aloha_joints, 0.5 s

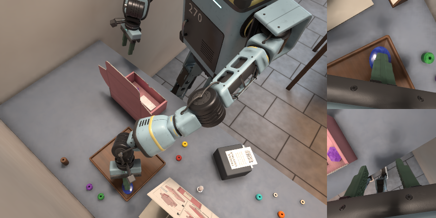R joints 30 37 -38 134 38 -111 56, 333 -203 141, 24 1 -97, 1 -100 -1, 55. L joints 85 21 -120 43 78 -60 104, 609 362 31, 18 41 -90, 92 -39 1, 0. Torso joints 517. Base. Camera 659 577 976, -32 -41 -86, -86 50 8
[1.479, 0.359, -2.098, 0.754, 1.354, -1.049, 1.808, 0.00, 0.520, 0.649, -0.659, 2.339, 0.657, -1.943, 0.975, 0.50, 0.517, 0.000, 0.000, 0.000]

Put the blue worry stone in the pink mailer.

[1.520, 0.362, -2.153, 0.900, 1.341, -1.066, 1.945, 0.03, 0.524, 0.648, -0.658, 2.340, 0.658, -1.945, 0.975, 0.50, 0.517, 0.000, 0.000, 0.000]
